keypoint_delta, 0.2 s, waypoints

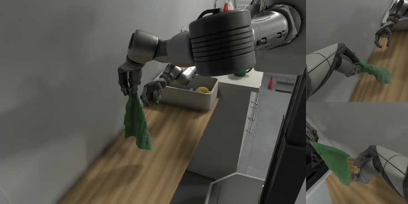R -43 607 949, -4 41 -91, -100 0 4, 28, tips 15 29 134, 25 73 136, 6 72 135, -11 73 131. L -105 445 772, -7 99 -8, 54 -3 -84, 0, tips 19 -50 131, 24 -65 136, 6 -61 135, -11 -56 131. Camera 818, -3 54 84, 100 6 0

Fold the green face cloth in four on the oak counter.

R501499500504503501495503501t500500500 L500500500499500500499500500t502477488i498521492m500511495r500499500
